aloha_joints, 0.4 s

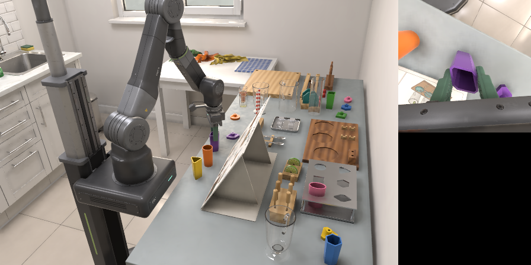R joints -70 39 107 0 33 39, 253 345 924, 0 0 -100, -51 86 0, 35. Torso joints 532. Base. Camera 695 -865 1685, -34 80 -50, 93 36 -6
[-1.223, 0.688, 1.874, 0.005, 0.580, 0.684, 0.32, 0.532, 0.000, 0.000, 0.000]

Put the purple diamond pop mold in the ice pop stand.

[-1.218, 0.633, 1.867, 0.006, 0.641, 0.678, 0.00, 0.532, 0.000, 0.000, 0.000]
